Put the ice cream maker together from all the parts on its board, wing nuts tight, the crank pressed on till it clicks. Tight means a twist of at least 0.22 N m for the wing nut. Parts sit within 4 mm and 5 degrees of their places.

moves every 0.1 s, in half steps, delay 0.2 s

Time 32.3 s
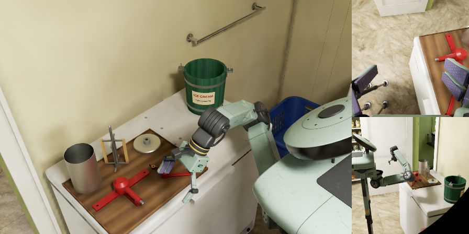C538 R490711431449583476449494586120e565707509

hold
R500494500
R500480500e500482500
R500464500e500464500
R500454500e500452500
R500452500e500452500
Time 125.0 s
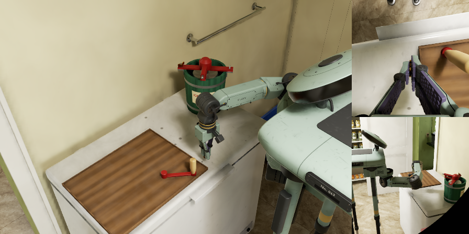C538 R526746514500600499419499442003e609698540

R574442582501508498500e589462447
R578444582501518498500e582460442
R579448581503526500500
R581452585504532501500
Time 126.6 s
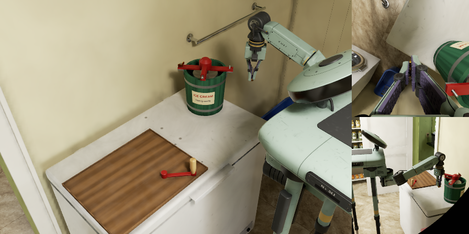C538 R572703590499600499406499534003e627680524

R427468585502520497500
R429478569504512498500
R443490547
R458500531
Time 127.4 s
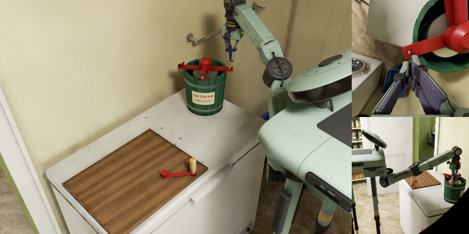C538 R555697609500600499411500546003e588677536

hold
R498500496
R496500492e512492494
R496500489
R496500489
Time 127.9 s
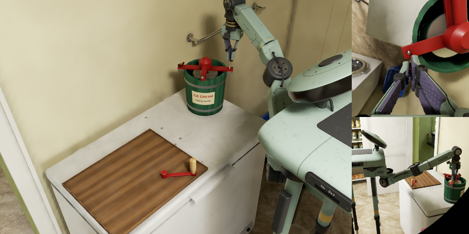C538 R555697609500600499411500546003e589676536

R496502489
R496502489
R496500489
R496500489
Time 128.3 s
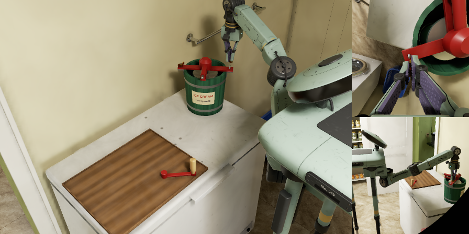C538 R554698606500600499411500546003e593676535

R496502489
R497504490
R499506492
R498510493
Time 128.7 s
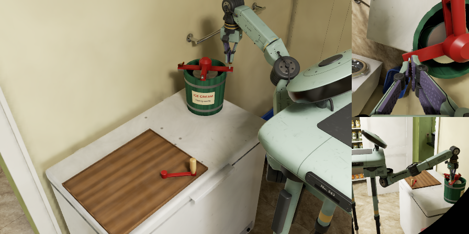C538 R553698604500600499411500546003e595675534

R498512496
R498512499
R500512500
R502514501
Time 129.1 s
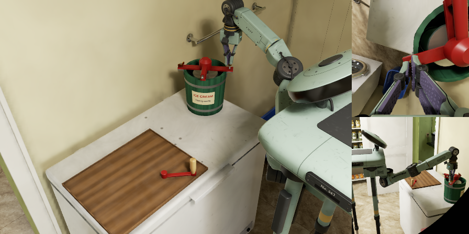C538 R553700603500600499411500546003e598676534

R500512500
R500512500
hold
R500506503
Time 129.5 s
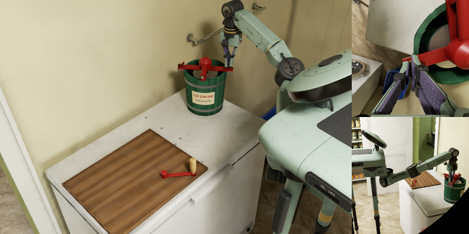C538 R553702603500600499411500546003e599677534

hold
hold
R499500502
hold
hold
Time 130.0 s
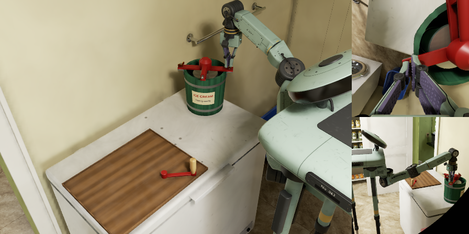C538 R553702603500600499411500546003e599677535

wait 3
R498500506502546501500
R494500508502594501500
R494502511500614500500
R494502511500618500500
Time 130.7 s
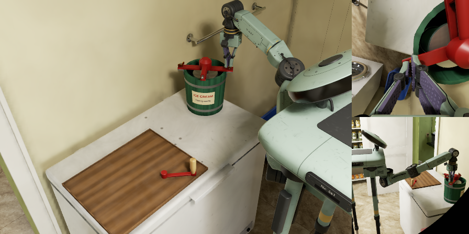C538 R552703603499600499423500563003e599677534

R497500510502616501500
R499500512502616501500
R501500511502616501500
R504500511500618500500
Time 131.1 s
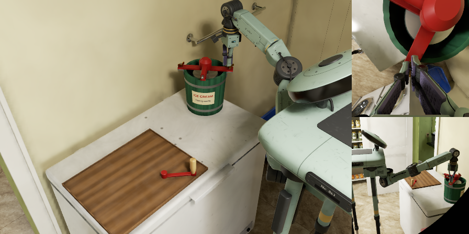C538 R552703605498600500506501600003e597675534

R504500511500616500500
R506500509500616500500
R507500508501618498500
R508500506501618498500
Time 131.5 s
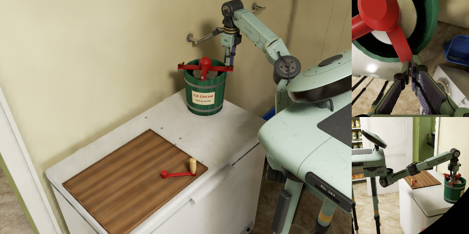C538 R552703606498600500570501571003e596674533

R508500503500616500500
R509500502500616500500
R507500500500616500500
R508502499500618500500e508498496
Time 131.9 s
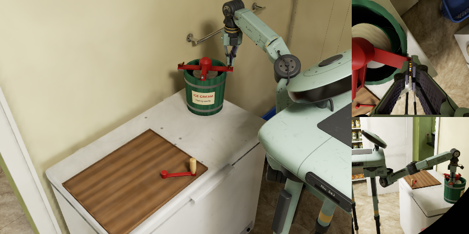C538 R554703607499600501600501495003e596672532

R507502498500616500500
R505502496500618500500e510502500
R504502495500616500500
R501502496500600500540e507502500
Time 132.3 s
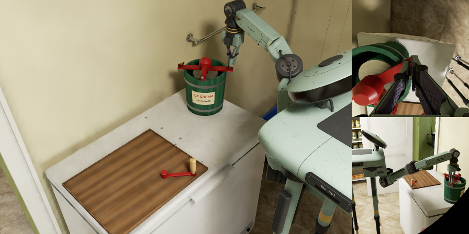C538 R556703606500600501563501422003e598671531

R497504498500522500540
R494506501500434500540
R496506499498388499540
R496508499498378499540
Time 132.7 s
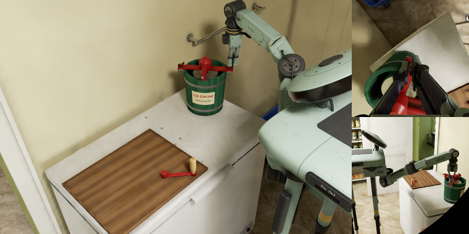C538 R556703605500600501530501404012e599672531

R494506501500374500500
R496506499500376500500
R496506499498378499500
R496506499498376499500
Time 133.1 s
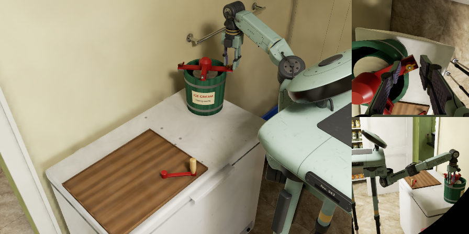C538 R555704605500600501592500462048e600675533

R496504499500378500500
R498502499500376500460
R500500500500376500460
R500500500500384500460
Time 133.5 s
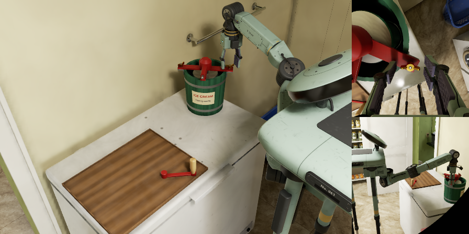C538 R554705605500600500588500548056e600678535

R500500500500424500460
R500500500500470500460
R500500500500496500467
R500500500500510500500
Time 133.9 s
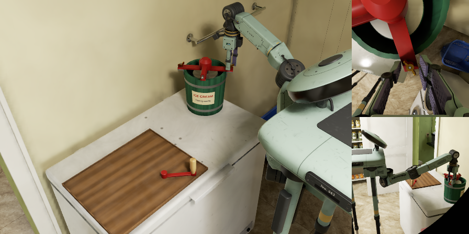C538 R554705605500600500539500592029e600679536

R500500500500550500500
R500500503500596500500
R500500503500622500500
R502500501500626500500
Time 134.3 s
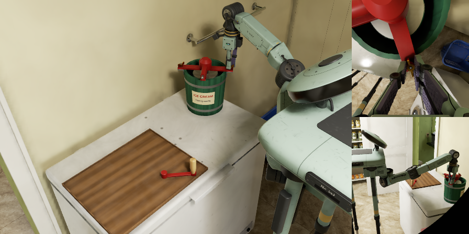C538 R554705605500600500558500581014e600679535

R502500501500626500500
R502500501500626500500
R499500502500626500500
R499500502500624500500
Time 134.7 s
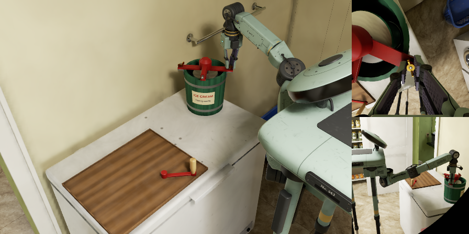C538 R554706605499600500600501493014e600677534

R499500502500622500500
R499500502500624500500
R499500502499624502500
R499500502502608501535
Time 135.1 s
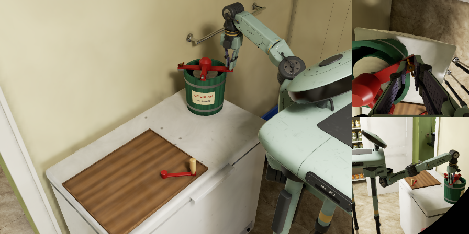C538 R554706605500600500566500425014e600674533

R498500503502524501500
R498500503500434500500
R497500500500386500500
R498500499501376498500
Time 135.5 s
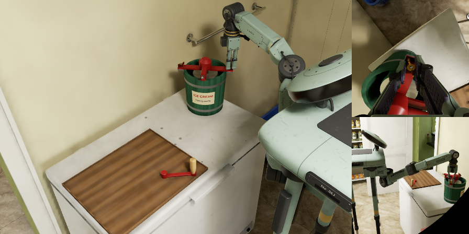C538 R554706605499600500538501408027e599674532

R501500498501378498500
R501500498500376500500
R500500500500376500500
R500500500501376498500
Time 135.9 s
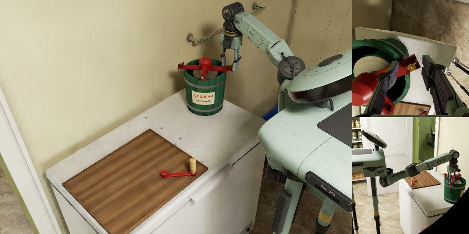C538 R554706605500600501592501461049e600676534

R500500500501376498500
R501500498500378500460
R501500498500376500460
R500500500501384498460
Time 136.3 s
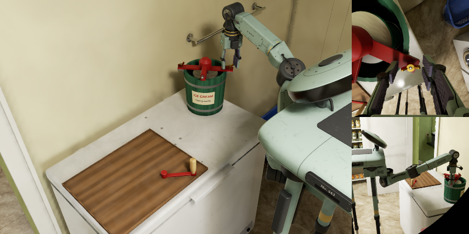C538 R554705605500600501588500548049e601679535

R500500500501424498500
R498500499500480500500
R500500500500546500500
R500500500500594500460
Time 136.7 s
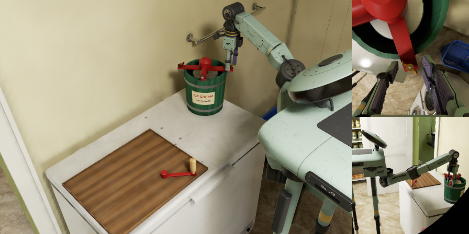C538 R554705605500600501540499592047e601680536

R500500500499618502464
R499500502499622502500
R496500502500624500500
R499500502500626500500
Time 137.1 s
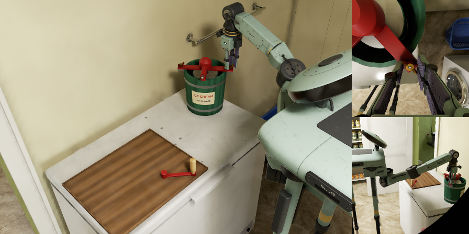C538 R554705605499600500588501548020e601678535

R500500500500624500500
R499500502499624502500
R499500502500624500500
R499500502500624500500
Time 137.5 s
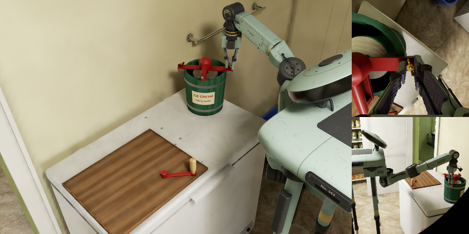C538 R554706605500600500587500451014e600676534

R499500502500624500500
R499500502500616503500
R498500503502574501500
R498500503500530500500
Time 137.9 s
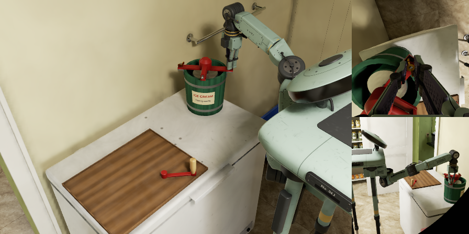C538 R554706605500600500528500404014e600673532

hold
hold
R500500500500500500500
hold
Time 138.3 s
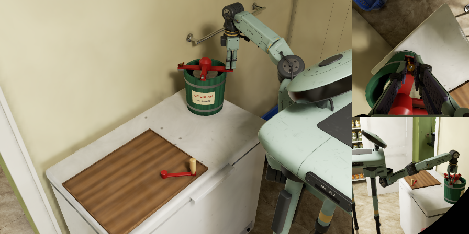C538 R554706605500600500504500400014e599673532

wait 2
R499500502502448501536
R498500503502398501500
R498500503502378501500
R499500502500376500500
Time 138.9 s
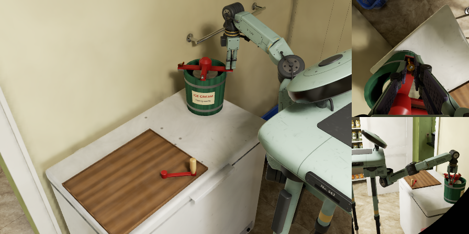C538 R554706605500600500528501404015e600674533

R500500500501378498500
R500500497501378498500
R500500497501378498500
R500500500500378500500
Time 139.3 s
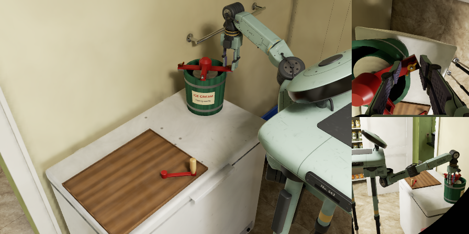C538 R554706605500600501596500473049e600677534

R500500500500376500500
R500500500501378498460
R500500500501378498460
R500500500500386500460
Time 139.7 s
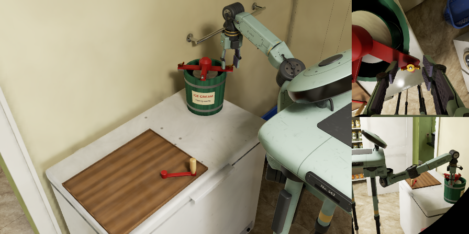C538 R554705605499600501587500549050e601679535

R500500500500426500460
R501500498500478500461
R500500500500546500500
R498500499500596500500
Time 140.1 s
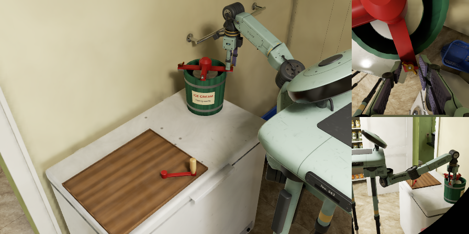C538 R554706605499600501541500591024e601680536

R499500502500620500500
R502500501499624502500
R500500500499624502500
R500500500500624500500
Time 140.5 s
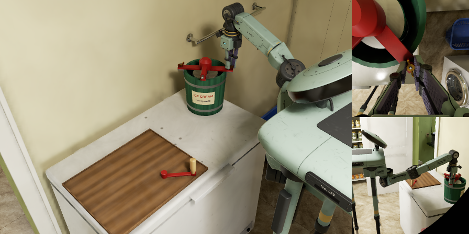C538 R554706605499600501588500548014e601678535

R500500500500622500500
R499500502500624500500
R499498502499624502500
R499498502499626502500
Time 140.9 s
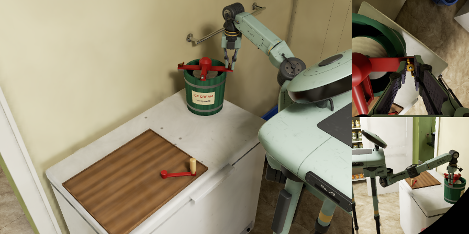C538 R554706605500600501587501451014e600676534

R499498502499624502500
R499498502500606500535
R496498502500524500500
R497500500500434500500
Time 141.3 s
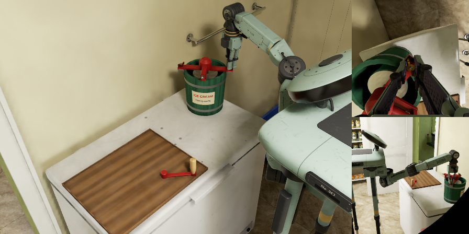C538 R554706605500600500528500404014e600674532

R500500500500386500500
R500500500501374498500
R500500500500378500500
R500502500500376500500
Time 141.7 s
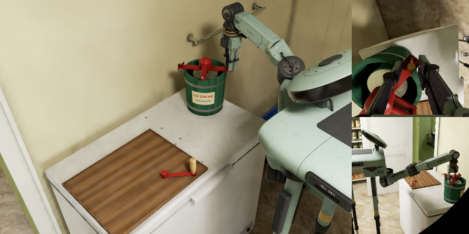C538 R554705605500600500567500426042e600676534

R500500500500378500500
R500500500501378498500
R500500500500378500500
R501500498500374500460
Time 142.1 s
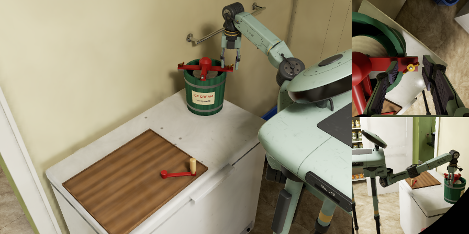C538 R554706605500600500599500516049e600678535

R500500500500374500460
R500500500501384498460
R500500500500428500460
R501500498500482500461
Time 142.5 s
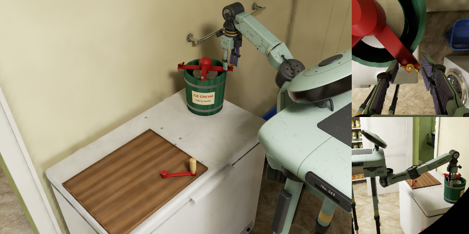C538 R554706605500600500558500582043e600680536

R500500500500546500500
R497500500500594500500
R497500500500618500500
R500500503500626500500
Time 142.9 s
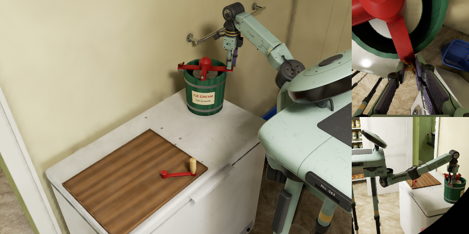C538 R554706605500600500567500574015e600680536

R500500503500628500500
R500500500500622500500
R499500502502626501500
R499500502500624500500
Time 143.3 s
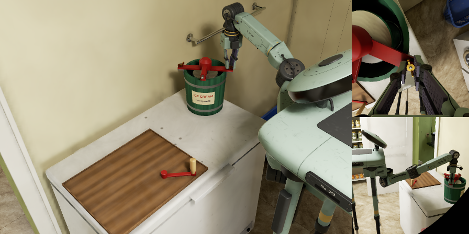C538 R554706605500600500600500504014e600678535

R499500502500624500500
R499498502500624500500
R499498502502624501500
R499498502502608501536
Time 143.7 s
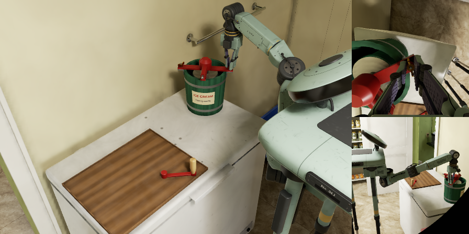C538 R554706605500600500557500418014e600675533

R498498503502524501500
R499500502500434500500
R500502500500386500500
R500500500500376500500
